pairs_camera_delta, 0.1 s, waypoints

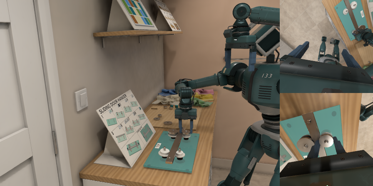R 248 203 1287, 5 98 22, 95 2 -32, 44. L 395 -105 955, 5 97 23, -40 -19 90, 110. Base. Camera 570, -5 -97 -23

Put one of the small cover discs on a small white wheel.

R: position x=+0 y=+1 z=+0 rotation rx=+0.1 ry=+0.2 rz=-0.2 grip=-9 | L: position x=+0 y=+0 z=+0 | base forward=+0 left=+0 turn_left=+0.0
